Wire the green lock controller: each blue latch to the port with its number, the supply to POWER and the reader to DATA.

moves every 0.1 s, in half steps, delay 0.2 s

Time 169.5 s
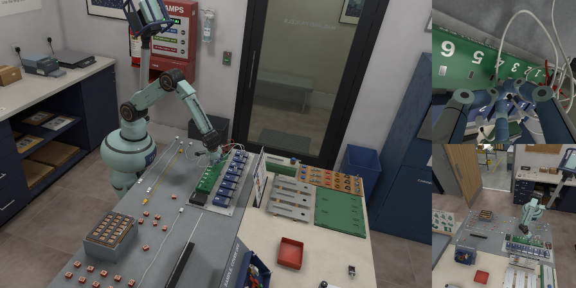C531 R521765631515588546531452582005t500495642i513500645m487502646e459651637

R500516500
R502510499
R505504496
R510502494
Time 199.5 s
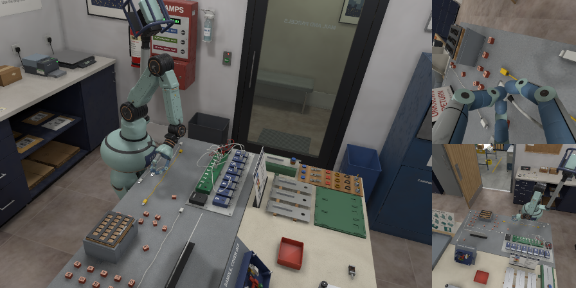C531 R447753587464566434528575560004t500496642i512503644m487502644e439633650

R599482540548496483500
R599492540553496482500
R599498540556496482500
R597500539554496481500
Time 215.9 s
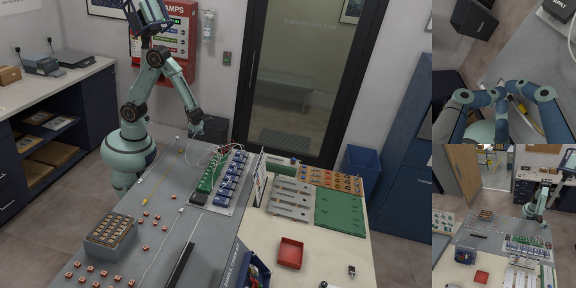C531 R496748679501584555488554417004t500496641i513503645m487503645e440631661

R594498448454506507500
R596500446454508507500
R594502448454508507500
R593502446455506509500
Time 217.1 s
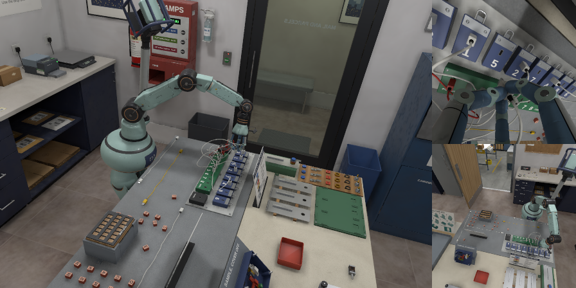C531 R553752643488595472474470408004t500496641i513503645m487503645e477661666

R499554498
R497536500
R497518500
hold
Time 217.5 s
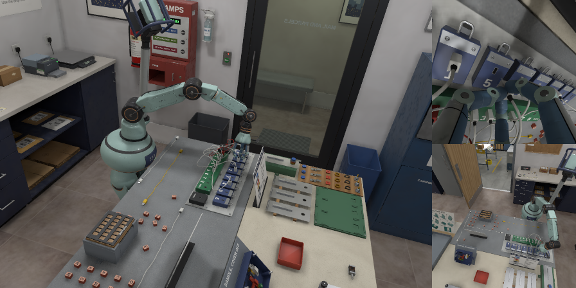C531 R556765641486593466475464410004t500496641i513502645m487502645e485674667

Ri471488479
hold
hold
R501504502
R504508502
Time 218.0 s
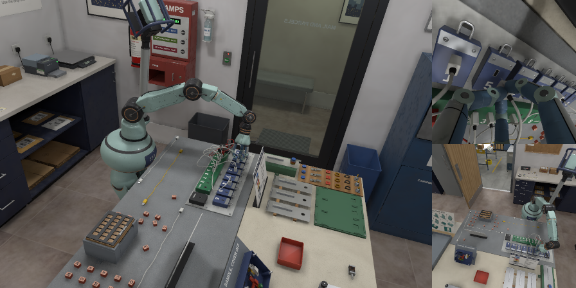C531 R556765641486593466475464410004t500496641i513502645m487502645e485674667

R505512503500498500500
R505512503
R503510503
R501508502
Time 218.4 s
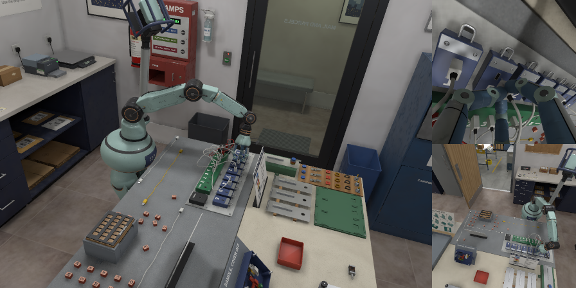C531 R557767642486593466476464410004t500496641i513502645m487502645e485676667

R500508500
R500508500
hold
R500504503
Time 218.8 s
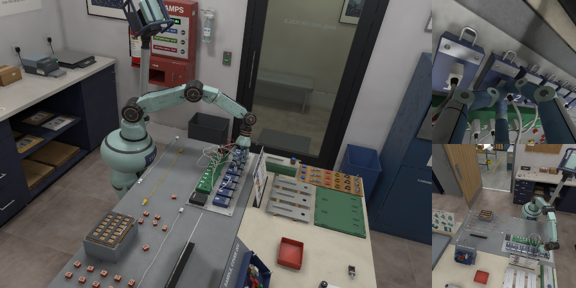C531 R557769642486593466476464410004t500496641i513502645m487502645e486677667

R500504503497500500500
R501504504
R501506504496500501500
R501506504
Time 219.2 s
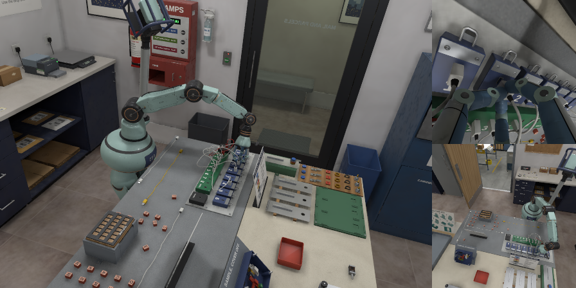C531 R557769642487593465475463410004t500496641i513502645m487503645e486677668

R501506504496500501500
R501506504
R501510504
R501512502498500501500
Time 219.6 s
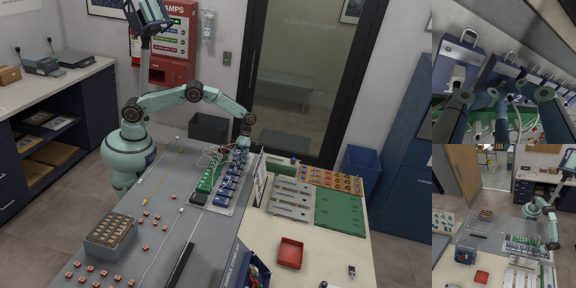C531 R557769643486592463476460411004t500496641i513502645m487503645e486677669

R500514500
R499518498
R500518500
hold
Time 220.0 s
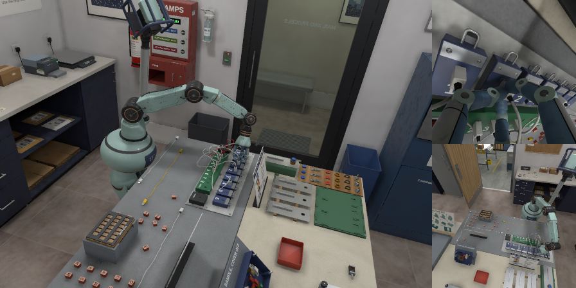C531 R557770643486592462476460412004t500496641i513503645m487503645e487678669

hold
hold
R499514498515500496500t500510494i473489482m527489482
R499512498526500491500t500509495i475490484m525490484
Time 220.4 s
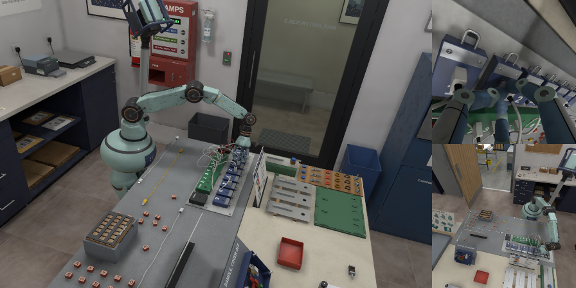C531 R557770643486592462476460412004t500497641i513503645m487503645e487678669

R496502498520500493500t500507496i476490485m524491485
R494496499i477490485m523490485
R498496501t500501498i483494490m517494490
Rt500491503i495501498m504501498
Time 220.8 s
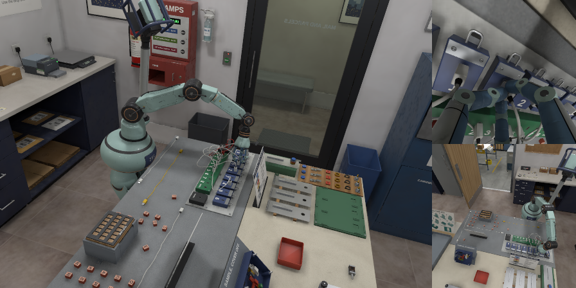C531 R557770643491596474474473407004t500496641i513503645m487502645e484673665

Rt500484505i505507501m495507501
Rt500483505i506508501m494508501
Ri506508501m494508501
R498500501t500493502i503504501m497505501
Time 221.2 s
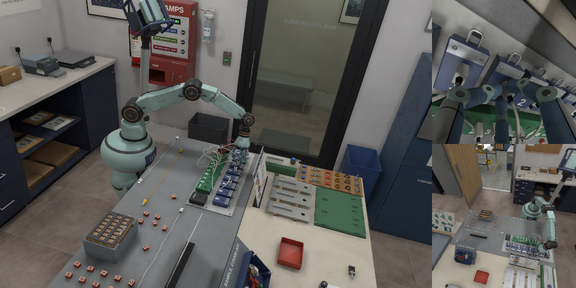C531 R557770643491596474474473407020t500482646i516508646m484507646e484673665

Rt500496501m499502501
R500498500503500497500i499500500
R500492497515502493500t500499500i499499500m501499500
R498482494526502491500
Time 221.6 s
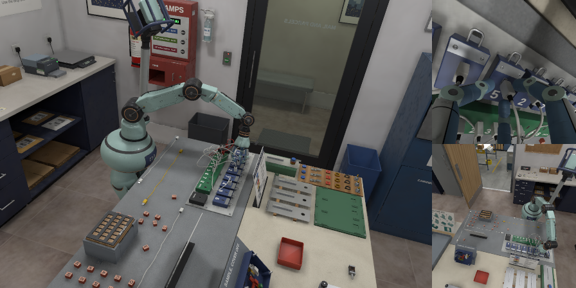C531 R557769643491596475474474407030t500476647i519512647m481511647e484673665

R498476491532500489500t500502500
R499480490532500489500t500503499
R501488494520500493500
R499496498
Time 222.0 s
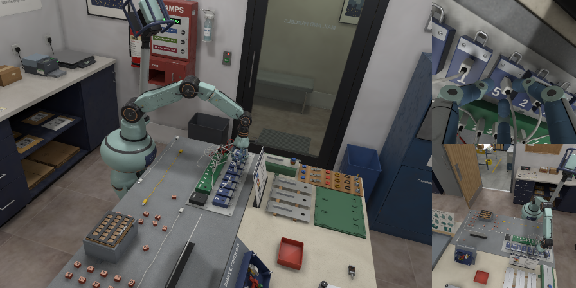C531 R557765642499600496472496404028t500477647i519511647m481511647e480667658

R500498500502500499500
Rt500505500i495497500m505497500
hold
Rt500505500i495497500
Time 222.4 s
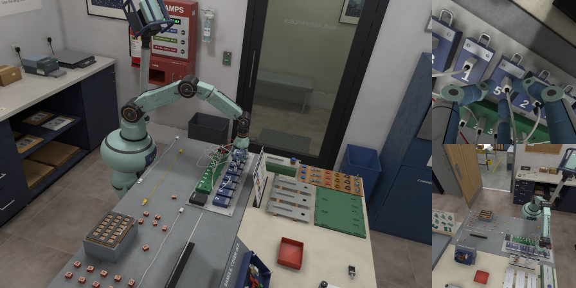C531 R557765642500600500472500404025t500479646i518510647m482510647e479666657

Rt500505500i495497500m505497500
Rt500505500i495497500m505497500
Rt500505500i495497500m505497500
Rt500501499i497498498m503498498
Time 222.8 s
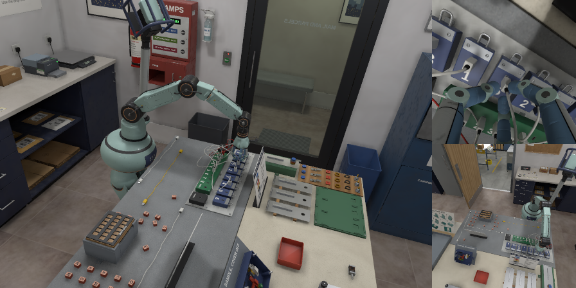C531 R557765642500600500472500404011t500486647i512507647m488507647e479666657

Rt500507497i490494495m510495495
R500502500t500503498i495497497m505497497
R500508500t500509496i488493493m512493493
R500514500t500502499i494498497m506498497
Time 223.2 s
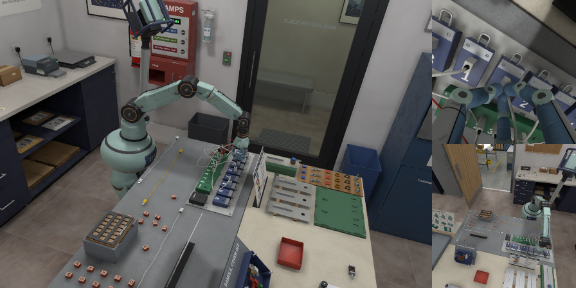C531 R557765642500600500472500404002t500491645i508504646m492504645e479666657

R498520501
R498524501
R500528500i494499498
R500530500t500503499i493499498m507499498
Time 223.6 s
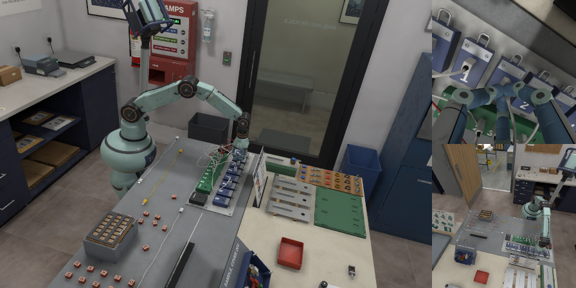C531 R557766642501600500472500404001t500491645i508502645m492502645e480667657

R500530500t500504499i492498497m508498497
R498528501t500505498i491498497m509498497
Ri490497496m510498496
R498528501t500506497i489497496m511497496
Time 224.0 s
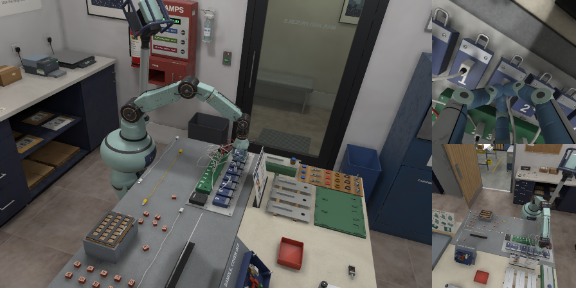C531 R557768642501600499472500404001t500491645i508501644m492501644e480668657

Rt500507497i488496495m512497495
Rt500508496i487496494m513496494
R498526501t500507496i486496493m514496493
R497512503501500502500i485495493m515496493
R496498501500500500500t500508495i485495492m515495492
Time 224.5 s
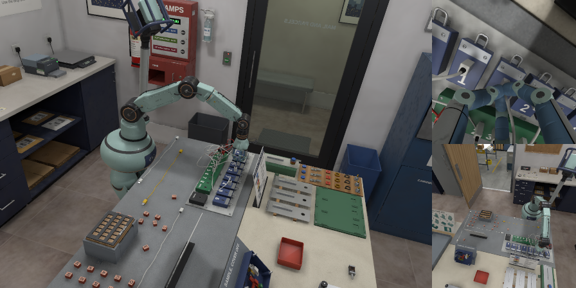C531 R557768642501600499472500404000t500493644i508501644m492500644e480668657

R496496501t500502498i490498496m509499496
Rt500493501i501505500m498505500
Rt500486502i509509501m490510502
Rt500487503i510510502m489510503
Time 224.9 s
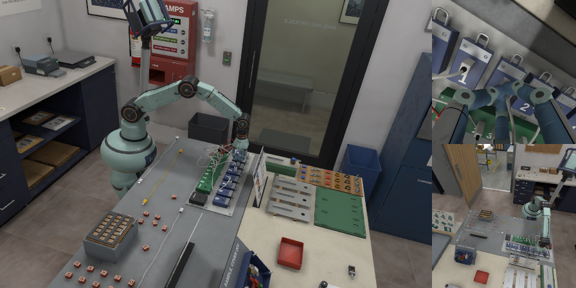C531 R557767642501600499472499404000t500493644i509500645m493501644e479666657

Ri509510502
R500500500t500497501i504504501m495503501
hold
R500498500t500499500m498501500
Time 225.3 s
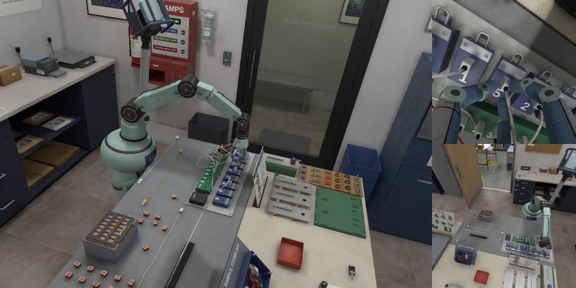C531 R556767642501600499472500404025t500480647i518511647m483510647e479666657

R500488500m499501500
R500474500
R500452500
R500432500500496500500m501500500
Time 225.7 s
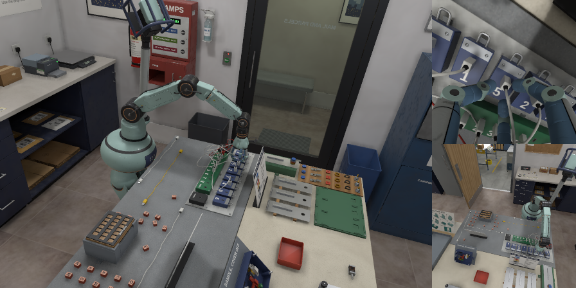C531 R557764642501600499472500404027t500479647i519511647m481511647e478665658

R498422501500480500500
R497422500500460500500
R498432491500446503500
R496446480500442503500
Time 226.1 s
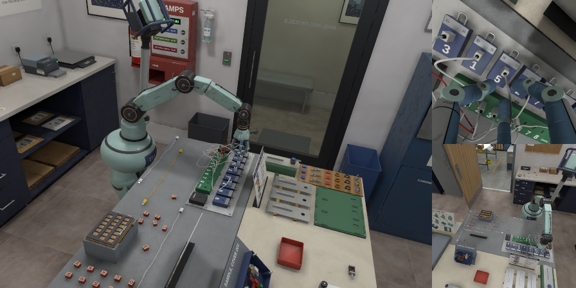C531 R556748642502600499487500401027t500479647i519511647m482511647e474659658

R491468464501440502500
R486486452501440502500
R486504446498440501500
R488520448498440501500
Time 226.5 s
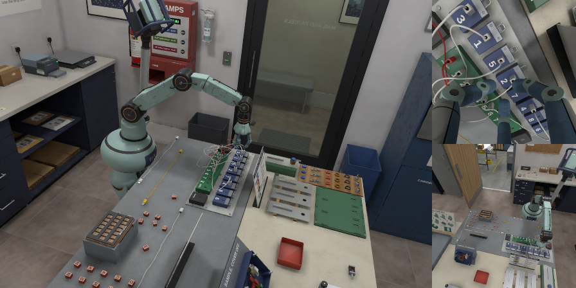C531 R554740635501600500532500405027t500479647i519511647m482511647e472657655

R491546461500446500500
R494566477500456500500
R497568490498474501500
R500556497500490500500
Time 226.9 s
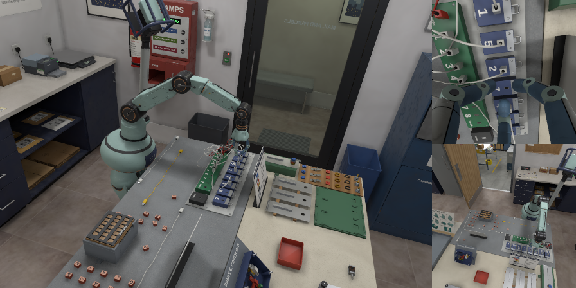C531 R552749626501600500566500425027t500479647i519511647m482511647e473660651

R498542501
R500526500
R500512500
hold
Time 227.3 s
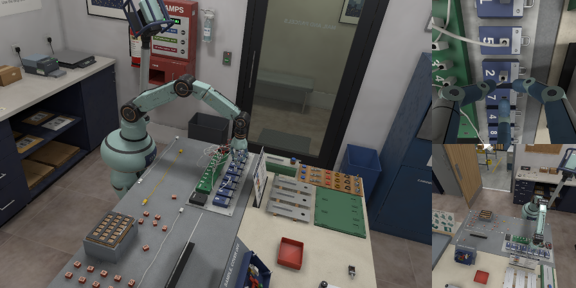C531 R552758626500600500569500428027t500479647i519511647m482511647e475663650

hold
R498518501
R497536503
R497538503
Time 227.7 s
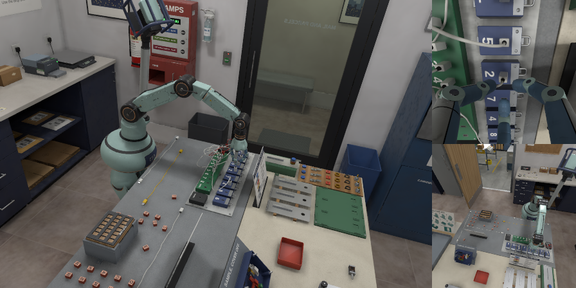C531 R552760626501600500569500428027t500479647i519511647m482511647e476663650

R498524501
R500512500
R500504500
hold
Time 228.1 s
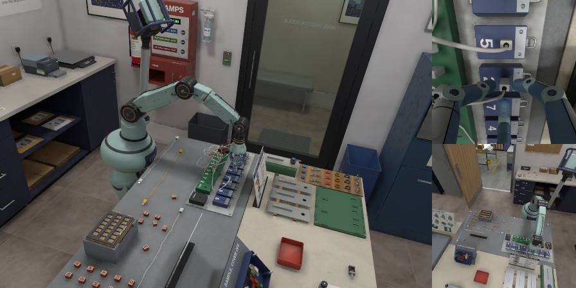C531 R552766626500600500569500428027t500479647i519511647m482511647e477665650

Rt500505500i495497500m505497500
hold
Rt500505500i495497500m505497500
Rt500505500i495497500m505497500
Rt500505500i495497500m505497500
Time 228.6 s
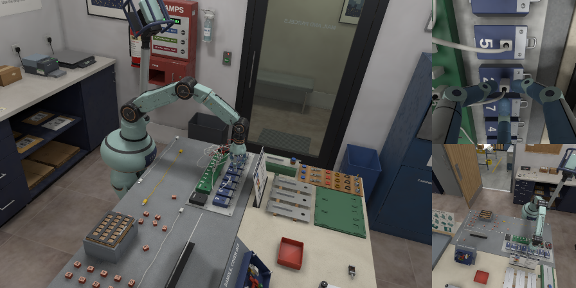C531 R552766626501600500569500428018t500483647i515509647m485509647e477665650

Rt500505500i495497500
Rt500504498i494496497m506496497
Rt500501500i498499499m502499499
Rt500501500m501499500
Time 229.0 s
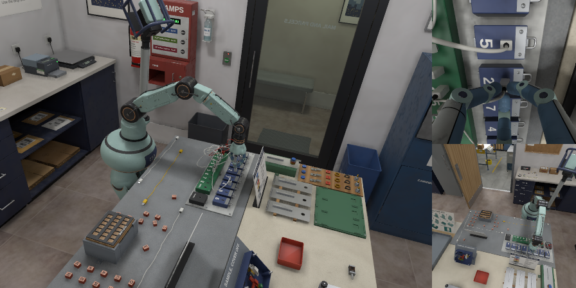C531 R552766626501600500569500428007t500489647i510506647m490506647e477665650

R501506502i499500500m502499499
R501512502t500505498i494496497m507496496
R500516500
R500518500t500503498i496498498m504497498
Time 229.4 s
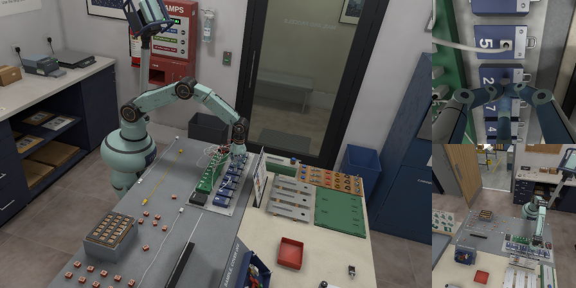C531 R552767626501600500569500428003t500490646i508505646m492505646e477666649

R500522500t500504498i495497498m506496497
R500524500t500506497i492496496m509495495
R498524501t500507497i491495496m511493494
Rt500508496i490494495m513493493
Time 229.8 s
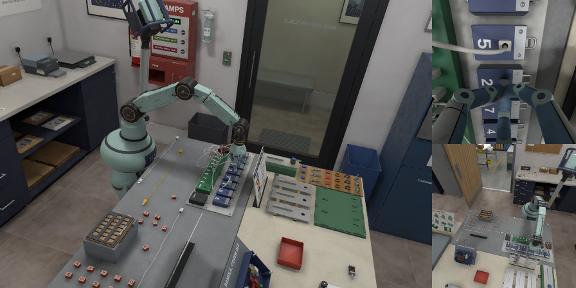C531 R552767626501600500569499428002t500491646i506504644m492505646e477666649

R500522503t500509495i489493494m514492492
Rt500510495
R500520503i487492493m516491491
R497508503t500511494i486491492m517490490
R496498501500500500500
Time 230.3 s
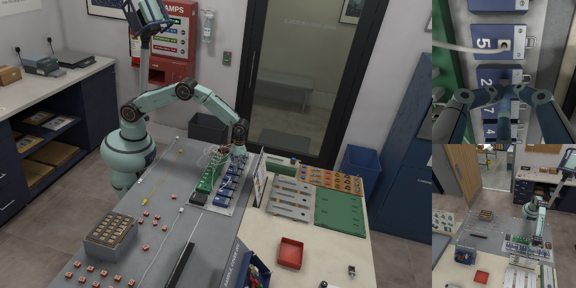C531 R552768626501600500569499428001t500491646i506504644m492505646e478667649

R496496501t500506496i492495495m511494493
Rt500496499i504502500m499501498
Rt500489501i512506502m491505500
Rt500488502i513507502m489506501
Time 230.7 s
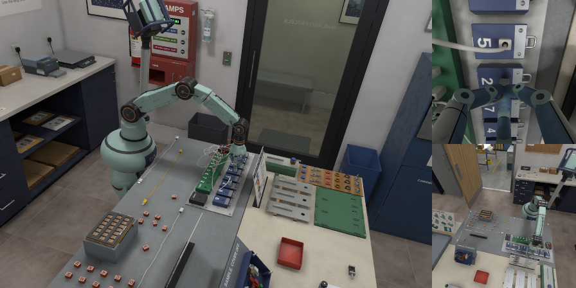C531 R552767626501600500569499428001t500491646i506504645m492505646e477666649

hold
Ri504503501
Rt500499500i501501500m499501500
R500498500
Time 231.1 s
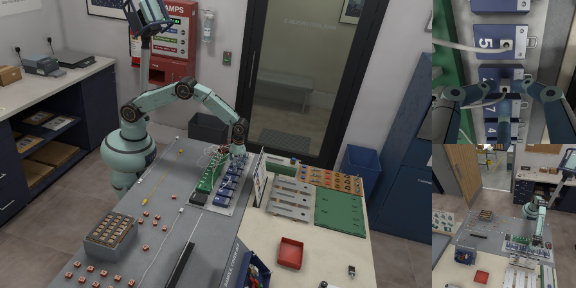C531 R552767626501600500569499428027t500479647i518511647m482511647e477665650

R500488500
R500474500
R499452498
R499432498500502500500
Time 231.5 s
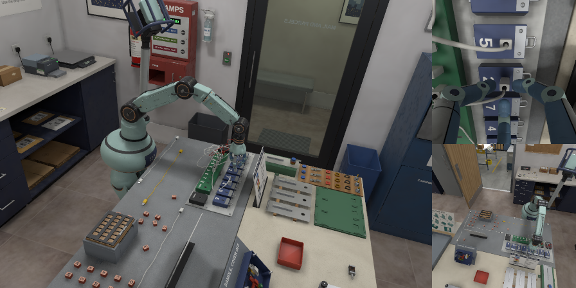C531 R552764626501600500569499428027t500479647i518511646m482511647e476664650

R500418500500510500500
R498416504500518500500
R480428519501526502500
R460448539501532502500
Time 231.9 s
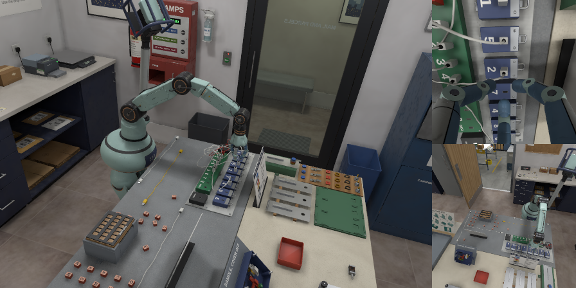C531 R551747626502600500564499423027t500479647i518511646m482511647e472658651

R445472553501536502500
R438488560501538502500
R436498561501536502500
R439504558501530502500
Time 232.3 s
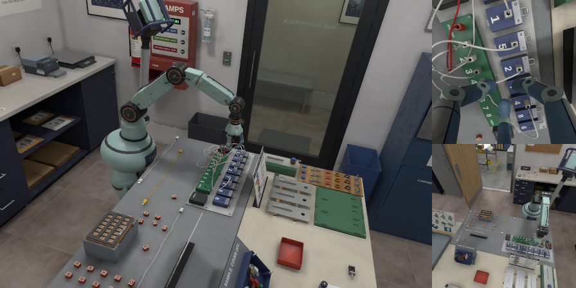C531 R540740637501600500542500409027t500479647i518511646m482511647e462646657

R452512548500522503500
R464518535500514503500
R480522519500508500500
R492520506
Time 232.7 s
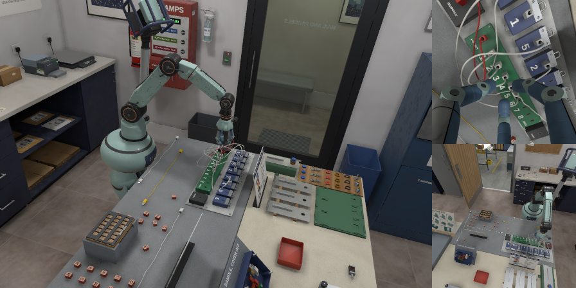C531 R530742647500600500526500403027t500479647i518511646m482511647e455640661

R500512500
hold
hold
hold
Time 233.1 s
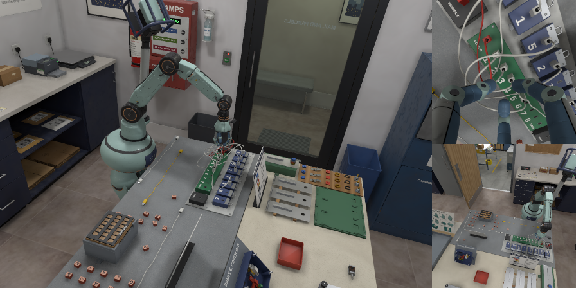C531 R529745648500600500524500403027t500479647i518511646m482511647e454639662

R500524500t500502500i499499500m501499500
R498548501t500501500
R498560501
R500558500
R498558501
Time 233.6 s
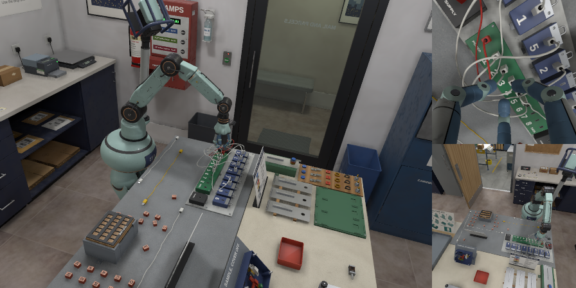C531 R529752648500600500524500403025t500480647i518510646m482510647e458642662

R500554503
R500542503
R500526500m500501500
R502514499t500499500
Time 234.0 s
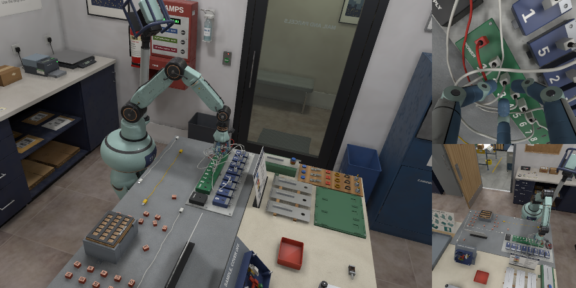C531 R528764649500600500523500403024t500480647i517510646m482509647e463646661

hold
Rm500502500
Rt500505500i496498500m504499500
hold
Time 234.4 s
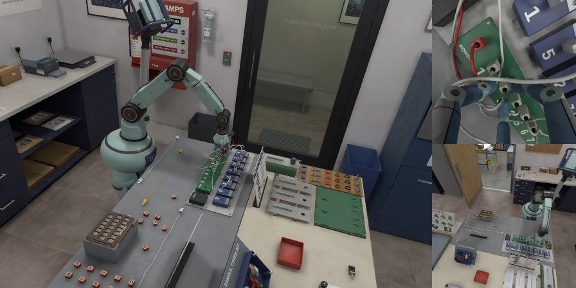C531 R529766649500600500523500403024t500480647i517510646m482509646e464647661

Rt500505500i496498500m504499500
Rt500505500i496497500m504499500
Rt500505500i496497500m504499500
Rt500504500i496497500m504498500
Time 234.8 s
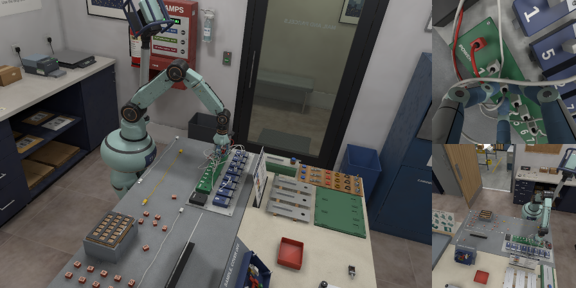C531 R529766649500600500524500403015t500485647i514508647m486507646e464647661

Rt500501500i499499500m502499500
Rt500505498i494497497m506497497
Rt500511495i487493492m513493493
R500506500t500516491i480489487m520489487
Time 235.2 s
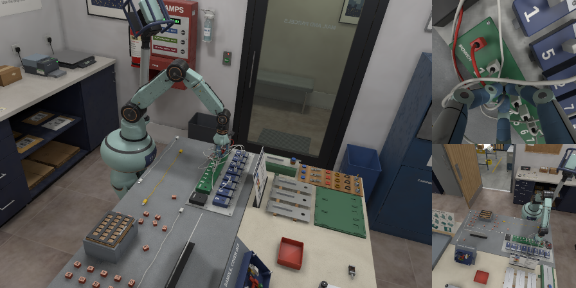C531 R529766649500600500524500403006t500490646i509505646m489505646e464647661

R500510500t500512493i484491489m517491489
R500514500t500508496i490494494m512493493
R502518499t500503499i495497498m506496497
R503522500t500502499i497498499m505497498
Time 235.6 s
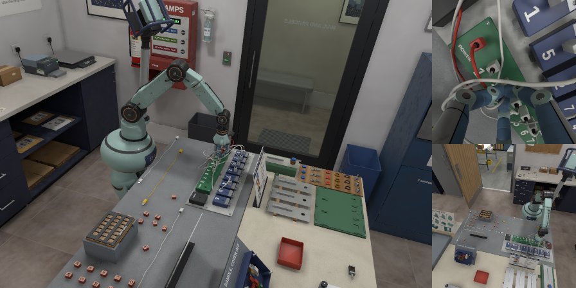C531 R529767649501600500524499403000t500494645i505503644m492505645e464647661

R500524500
hold
R498522501
Rt500504498i494498497m506497497
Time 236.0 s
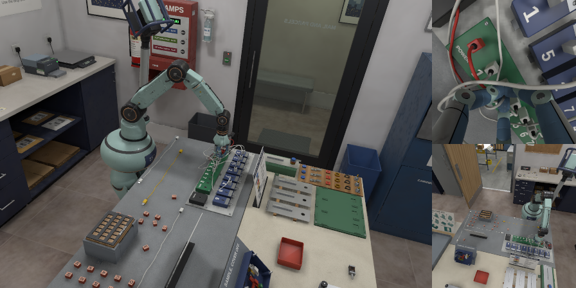C531 R529767649501600499524499403000t500493645i507503645m491505645e465648660

Ri493497497m507496497
R500518500t500505498i492496496m508495496
R497508500t500506498i491496495m509495496
R496498501500500500500m510494496
R496498501t500501499i495498497m505497498
R497500500t500492501i504503500m497501500
